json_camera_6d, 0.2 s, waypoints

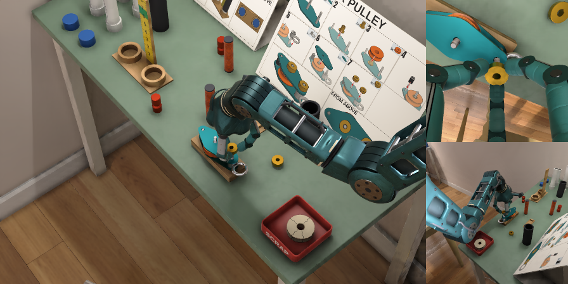R 40 11 1531, 3 60 80, 60 63 -50, 21, tips 0 -19 151, 16 9 151, -17 10 151. Base. Camera 1316, -3 -60 -80
{"arm": {"position": [0.040, 0.011, 1.531], "rotation": [0.801, -0.495, 0.338, 0.598, 0.628, -0.498], "gripper": 0.021, "thumb": [0.000, -0.019, 0.151], "index": [0.016, 0.009, 0.151], "middle": [-0.017, 0.010, 0.151]}, "base": [0.000, 0.000, 0.000]}

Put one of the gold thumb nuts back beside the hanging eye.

{"arm": {"position": [0.040, 0.015, 1.536], "rotation": [0.801, -0.494, 0.338, 0.598, 0.628, -0.498], "gripper": 0.006, "thumb": [0.000, -0.011, 0.147], "index": [0.005, 0.003, 0.145], "middle": [-0.006, 0.003, 0.145]}, "base": [0.000, 0.000, 0.000]}
